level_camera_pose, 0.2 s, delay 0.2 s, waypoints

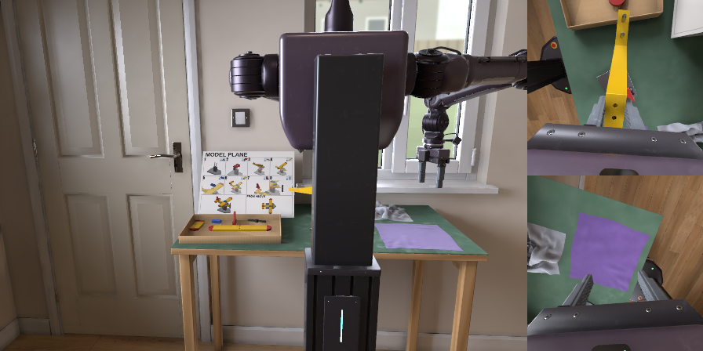R 579 302 1242, 0 100 -1, 27 -1 -96, 76. L 218 335 1307, 0 100 0, 25 1 97, 30. Base. Camera 514, 0 21 98, 100 1 0
R645576561500600499527499404076 L555584577500600500525501597030 B500500500

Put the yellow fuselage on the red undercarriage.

R645575561499600500527501404076 L563587578500600500477500597000 B501500500
